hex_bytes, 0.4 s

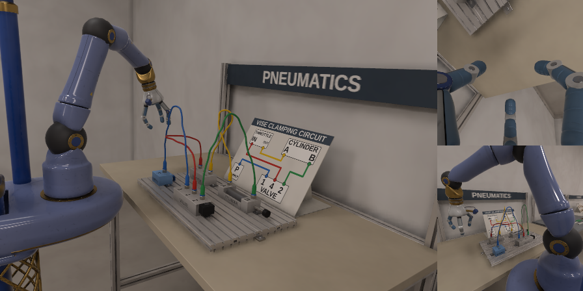R -243 238 1382, 28 95 13, -84 17 52, 75, tips 0 -45 146, 40 23 146, -39 23 147. Base. Camera 461, 1 23 97, 100 -6 0

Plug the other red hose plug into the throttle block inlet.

844A2B6A156960D946789800800800800800800800800800800800800
